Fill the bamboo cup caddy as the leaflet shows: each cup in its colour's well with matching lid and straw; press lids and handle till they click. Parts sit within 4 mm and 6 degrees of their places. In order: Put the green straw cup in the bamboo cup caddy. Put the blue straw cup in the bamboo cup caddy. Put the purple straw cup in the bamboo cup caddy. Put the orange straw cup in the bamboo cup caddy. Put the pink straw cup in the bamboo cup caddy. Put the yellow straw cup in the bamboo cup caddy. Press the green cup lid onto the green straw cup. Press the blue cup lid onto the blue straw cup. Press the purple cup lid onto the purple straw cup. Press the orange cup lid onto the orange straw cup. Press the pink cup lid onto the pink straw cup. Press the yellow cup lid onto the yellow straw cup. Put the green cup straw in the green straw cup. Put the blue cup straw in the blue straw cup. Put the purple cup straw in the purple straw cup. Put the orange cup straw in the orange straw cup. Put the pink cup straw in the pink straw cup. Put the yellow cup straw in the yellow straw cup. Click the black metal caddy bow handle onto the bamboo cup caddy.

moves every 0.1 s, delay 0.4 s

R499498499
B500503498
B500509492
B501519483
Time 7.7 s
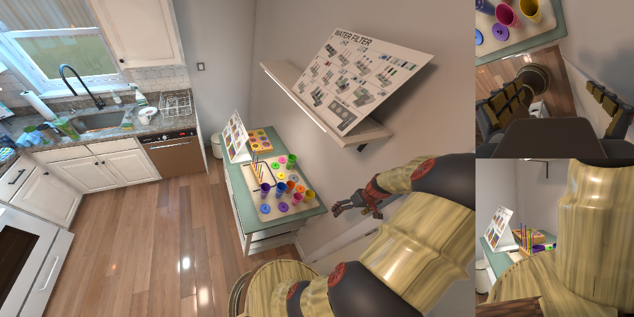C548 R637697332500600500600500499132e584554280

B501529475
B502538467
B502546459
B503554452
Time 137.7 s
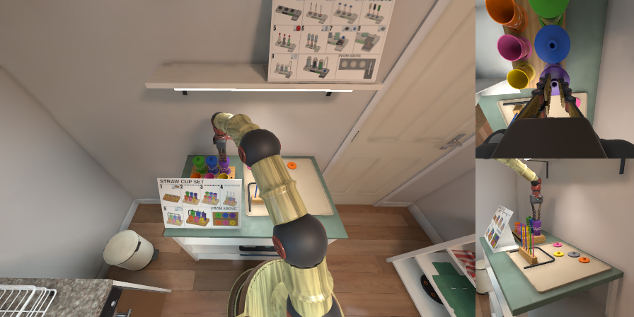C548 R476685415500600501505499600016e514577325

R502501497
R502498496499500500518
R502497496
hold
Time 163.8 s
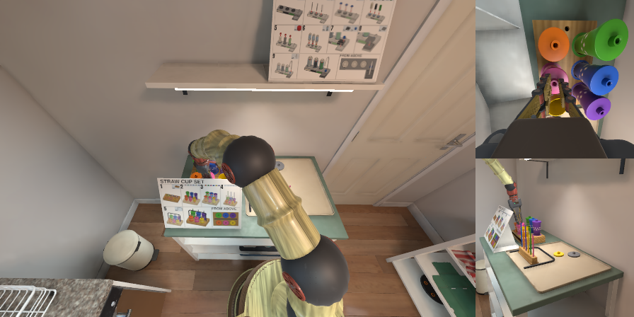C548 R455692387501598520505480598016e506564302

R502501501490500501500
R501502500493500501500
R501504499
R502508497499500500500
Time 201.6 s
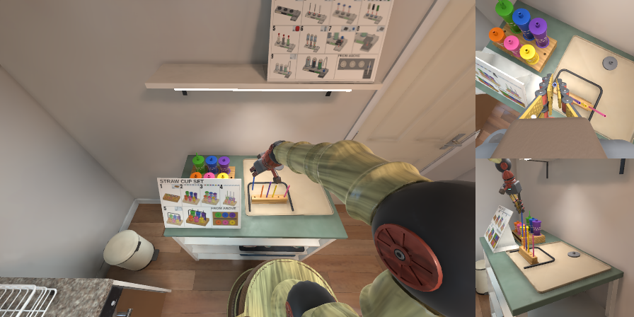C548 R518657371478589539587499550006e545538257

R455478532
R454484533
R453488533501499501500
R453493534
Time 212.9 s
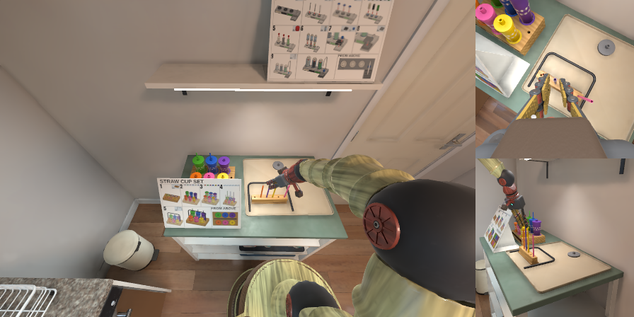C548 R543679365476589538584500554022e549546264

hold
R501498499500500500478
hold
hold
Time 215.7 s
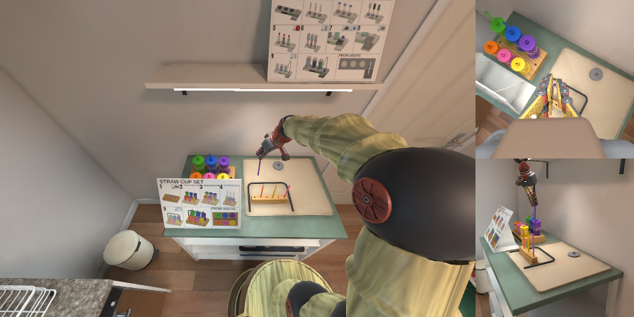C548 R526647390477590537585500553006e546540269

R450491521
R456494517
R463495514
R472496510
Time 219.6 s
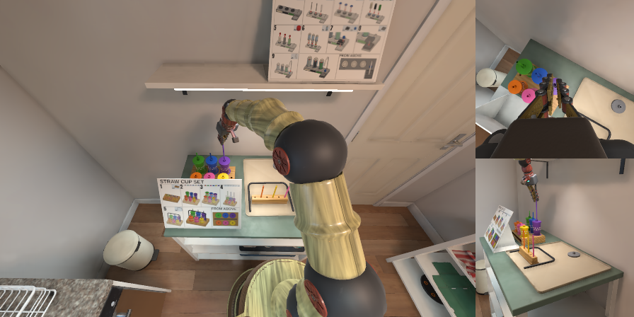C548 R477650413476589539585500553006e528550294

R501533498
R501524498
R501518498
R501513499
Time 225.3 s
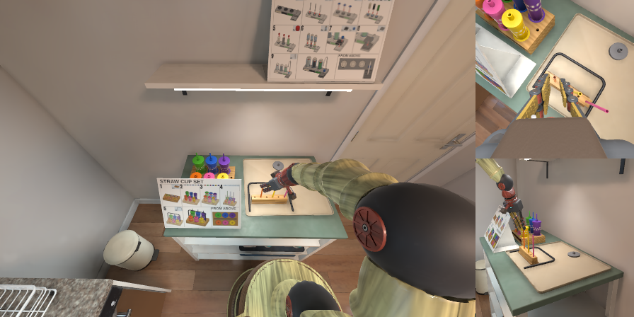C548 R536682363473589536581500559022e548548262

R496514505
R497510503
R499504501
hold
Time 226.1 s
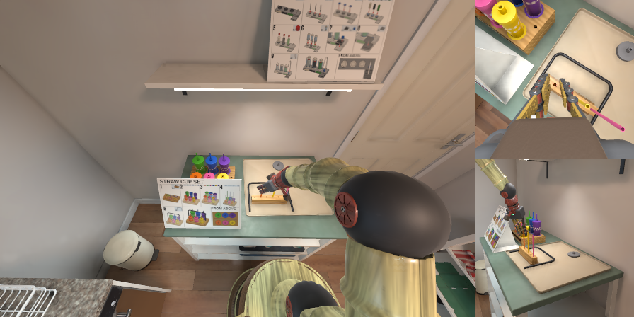C548 R533692366474589536581500559022e548553271

hold
hold
hold
hold
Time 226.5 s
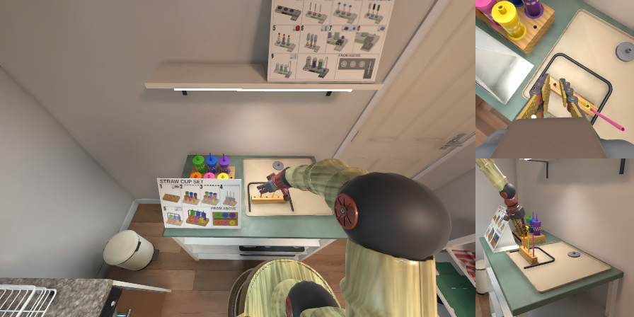C548 R533692367474589537581500559022e548554270

hold
hold
hold
hold
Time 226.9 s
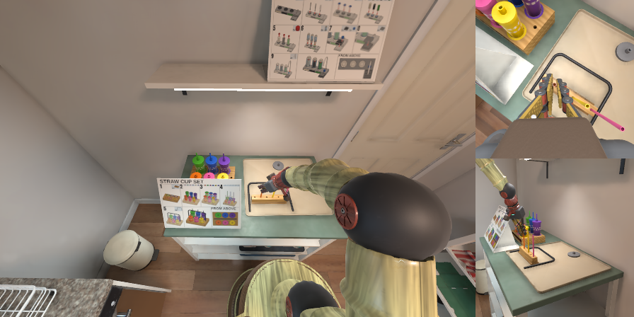C548 R533692367474589537581500559007e548554270

hold
R501484499
R501469499500499500500
R498453501500498500500
R493448502499496501500
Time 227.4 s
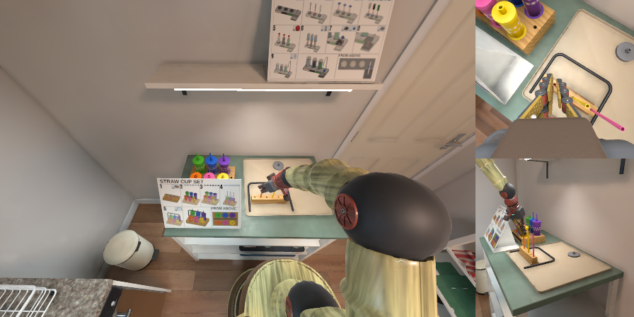C548 R533692367474589537581500559006e548554270

R483446506499494500500
R474450509499492500500
R464457512500491500500
R458463513500491501500
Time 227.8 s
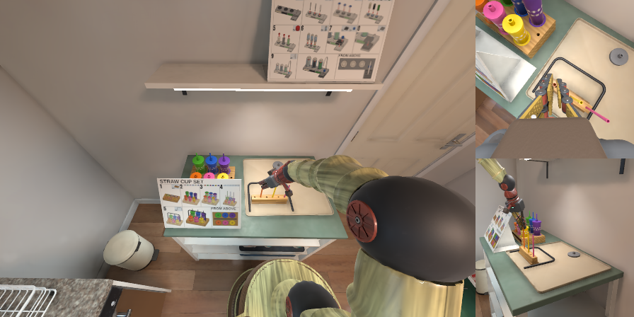C548 R532677367473589537579500561006e547547263

R453469513500490501500
R451473514500490501500
R448479514500489501500
R447484514500489501500
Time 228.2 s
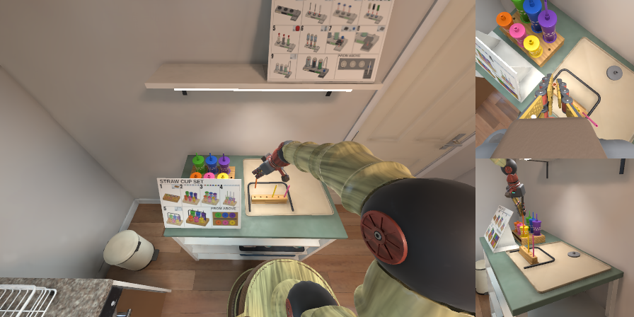C548 R521662371470589533573499568006e546543260

R446488514501489502500
R446491513501489502500
R445494513501490501500
R445497513500490501500
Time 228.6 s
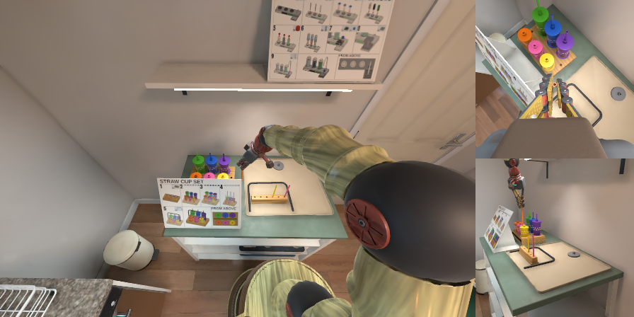C548 R501652377466590528563500578006e543542265

R445502512500490501500
R446504512501490502500
R447506511501491501500
R449507511501492501500
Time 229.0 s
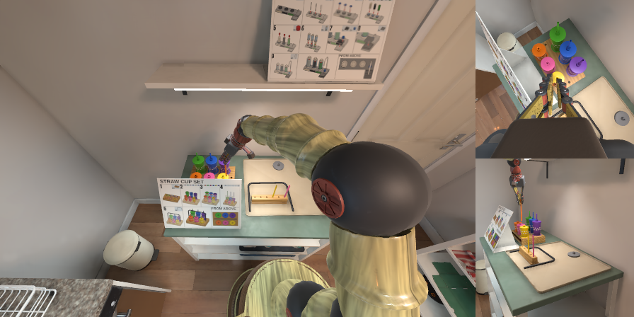C548 R479650382462590523551500586006e537544274

R455508509500493501500
R463508508501494502500
R473506505501496502500
R482504503501498501500
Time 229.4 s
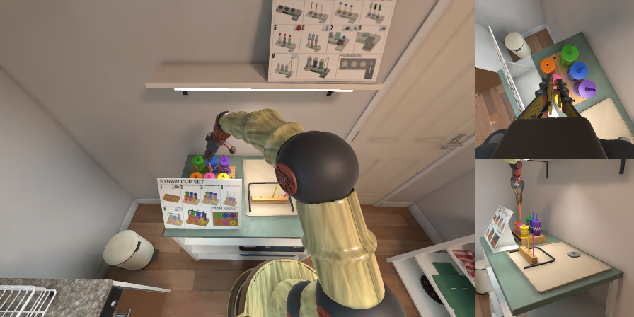C548 R458652387460590518540500592006e528548285

R491500501500499501500
hold
R501498499
hold
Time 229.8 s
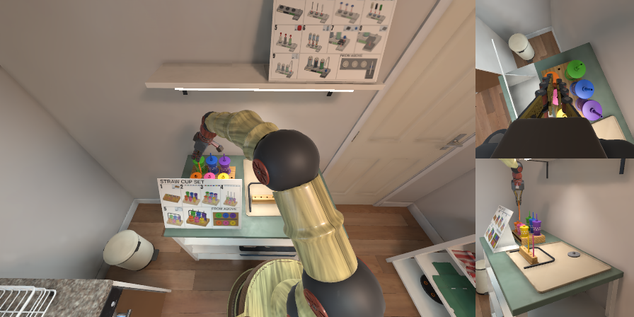C549 R444656390458589515533500594006e521554293

hold
hold
hold
R501498499
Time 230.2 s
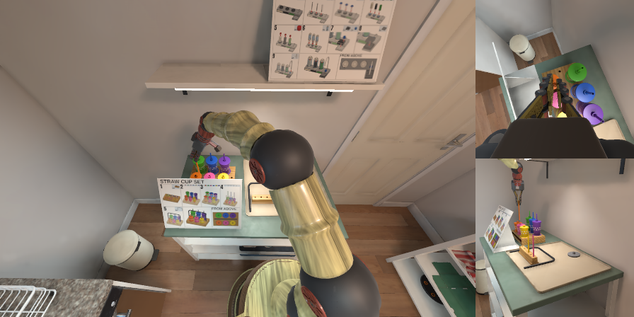C548 R442656391457589515532500595006e519555295

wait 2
R493499496
R485500494
R484504494
R491508496
R498510497
R502508498
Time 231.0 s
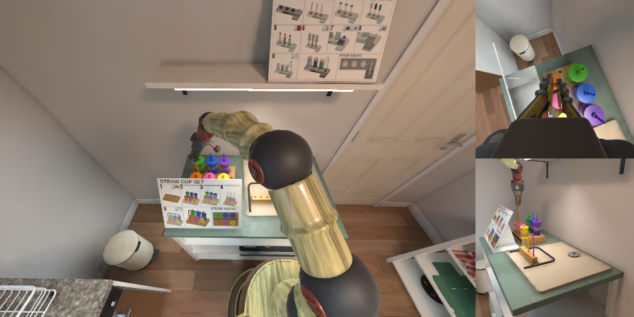C548 R438657390457589514532500595006e517556295

R502504499
hold
hold
R501498498
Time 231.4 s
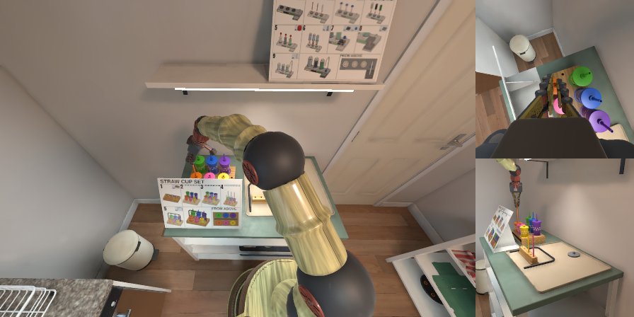C548 R436660389457589514532500595006e516557295

hold
hold
hold
R502498499
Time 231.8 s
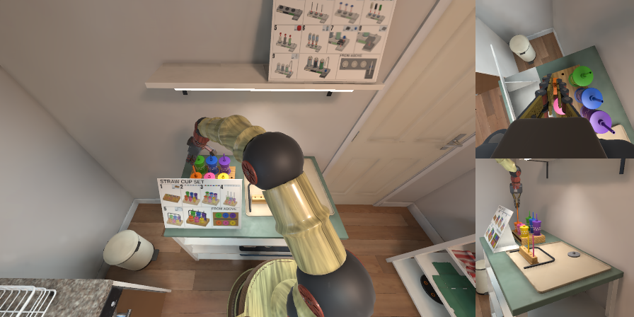C548 R436662389457589514532500595006e516557296

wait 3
R502509498
R502521498
R502533498500500501500
R502534499
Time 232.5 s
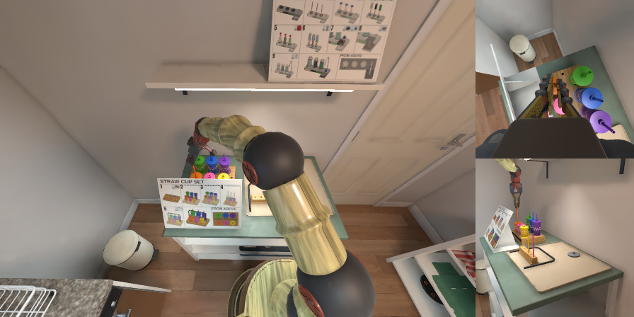C548 R436661389457589515532500595006e516557296

R503535498
R502531499
R501525498
R501519499
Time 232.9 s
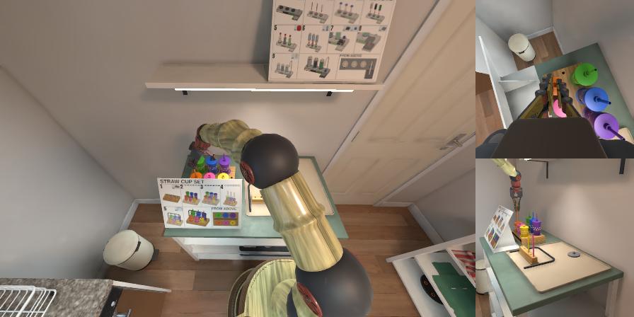C548 R436671389456589514532500595006e515560298

R501514498
R501511498
R501505499
hold
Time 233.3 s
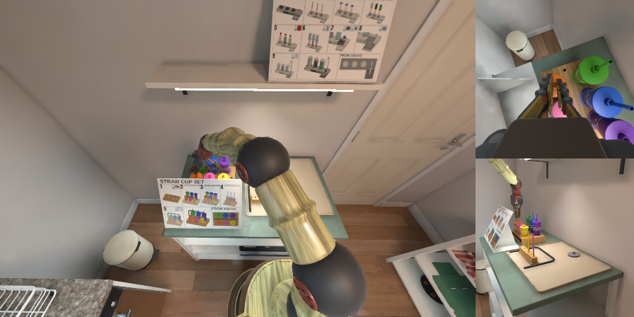C548 R437684389456589514532501595006e513566302

hold
hold
R501499499500500500516
hold
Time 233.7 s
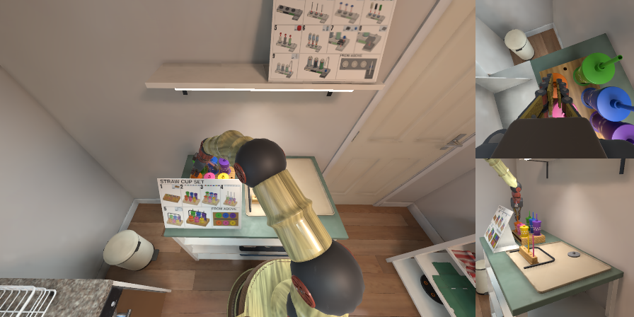C548 R437688389456589515533501595006e512567303

hold
hold
hold
hold
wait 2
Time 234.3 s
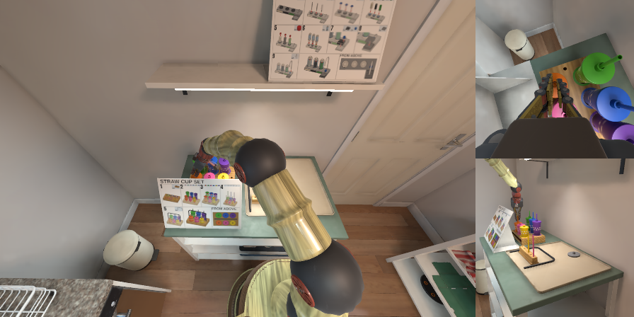C548 R437688389456589514533501595014e512568303

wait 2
R508484496
R516470494
R529457493
R538457492
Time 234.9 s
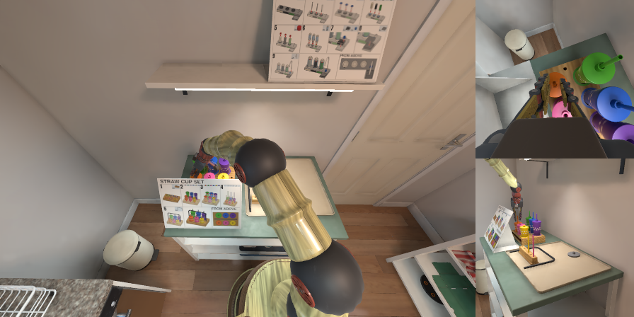C548 R437688389456589514533501595023e512568303

R547461493
R552469493
R557478492
R559483492
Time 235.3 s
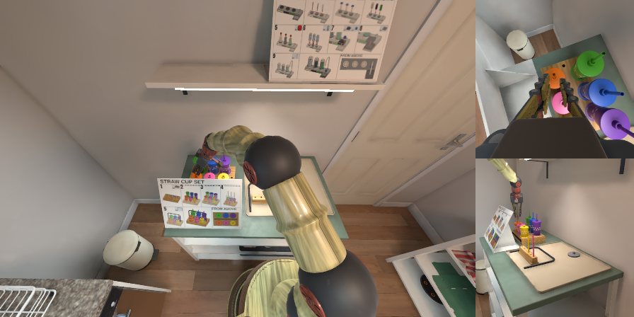C548 R445677387456589515533500595023e517562298

R560487491
R561490490
R561494489
R562496489
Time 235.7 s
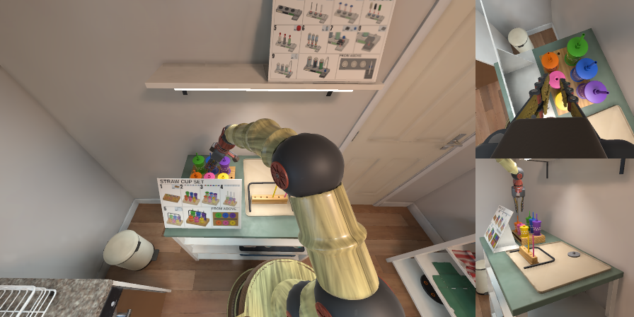C548 R464666384456588515533500595023e528553290

R562499489
R562501488
R561503488
R561504488
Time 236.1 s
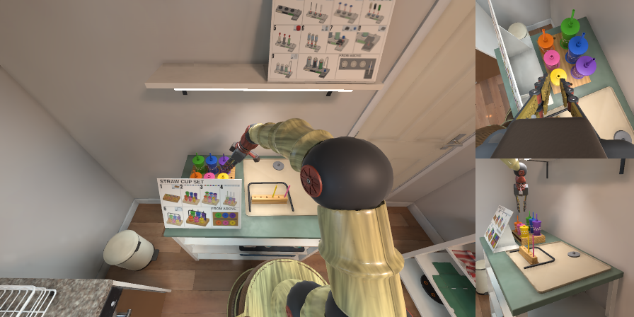C548 R488662381455588515532500595023e537549283

R561507488
R560509487
R560511487
R560512487500501498500
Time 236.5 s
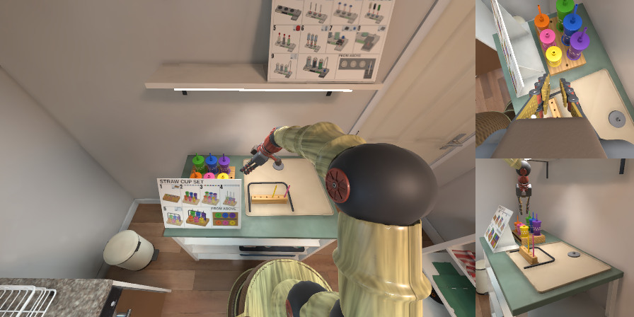C548 R515663377456588515532500595023e546547277

R560514487
R559516487
R557518487499500499500
R555520489
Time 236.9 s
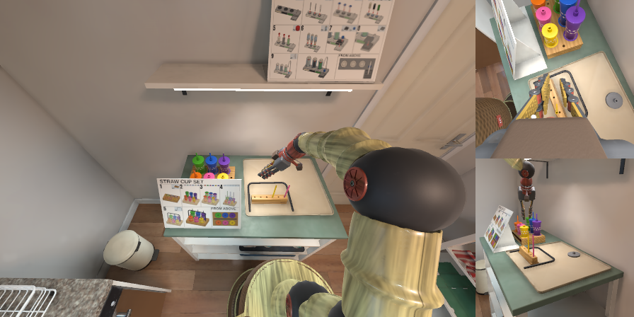C548 R538668372456588515533500594023e553548276

R548520490
R540519491
R530515494
R521511496
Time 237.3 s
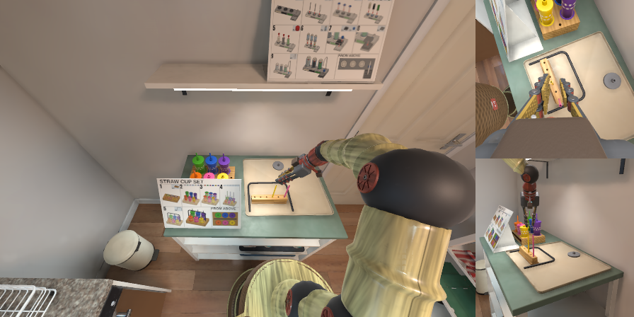C548 R558674368456589515533500594023e558550278

R510506497
R503502498
hold
hold
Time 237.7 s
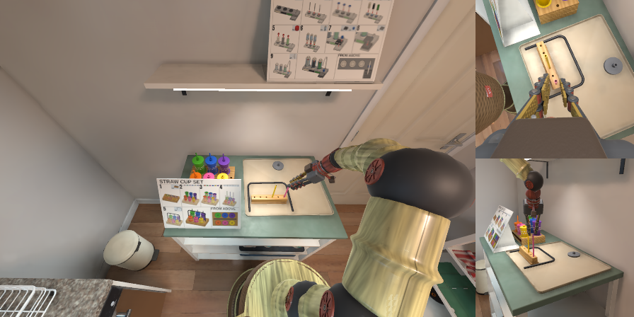C548 R573681365457589515533500594023e566554282

hold
hold
hold
R498499500
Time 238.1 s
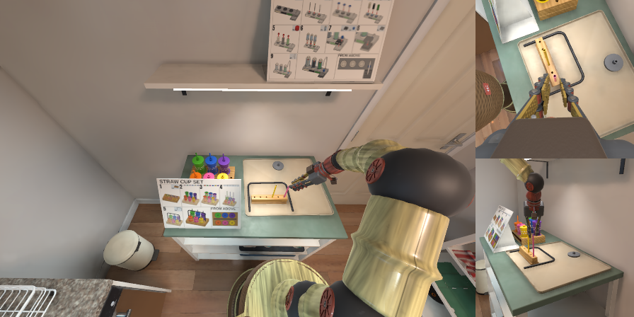C548 R574682365457589515533500594023e567554282

hold
hold
hold
hold
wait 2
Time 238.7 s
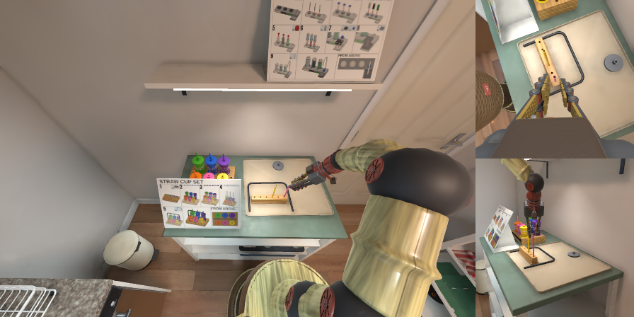C548 R574682365457589515533500594023e567554283

R496506500
R492513501
R489518501
R490516502
R492514501
R494511500
hold
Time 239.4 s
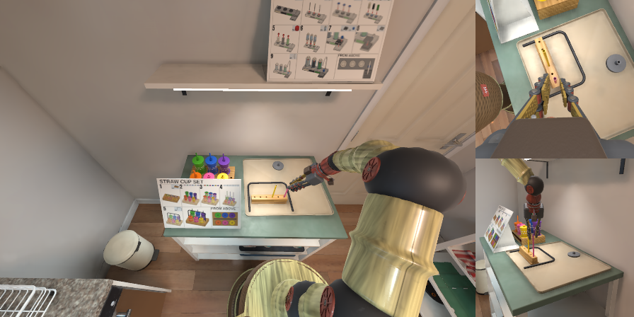C548 R572686366457589515533500594023e567555284

R498501499
hold
R500499499500500500478
hold
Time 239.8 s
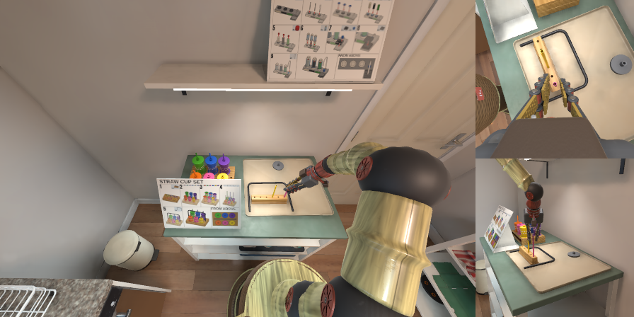C548 R569692367457589515533500594023e567558287

hold
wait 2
R499498499
hold
hold
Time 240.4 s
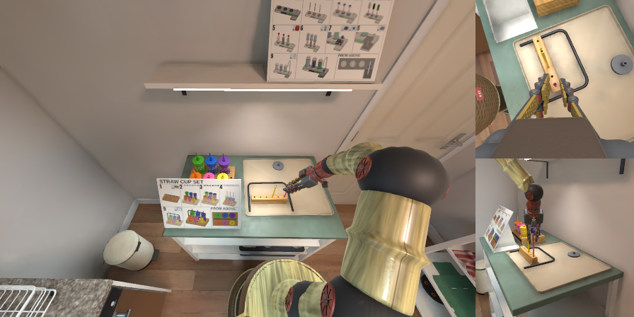C548 R569692367457589515533500594023e567558287

hold
hold
hold
hold
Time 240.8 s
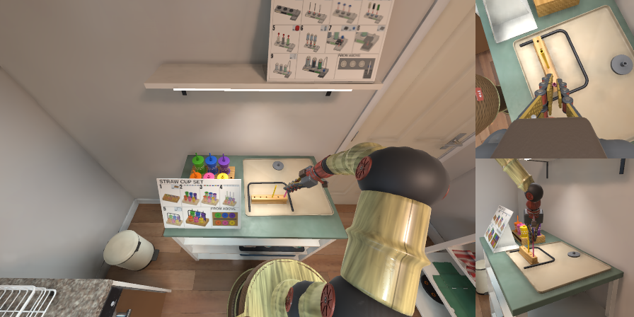C548 R569692367457589515533500594007e567558287

R500484499
R499468499
R497451502
R492446506
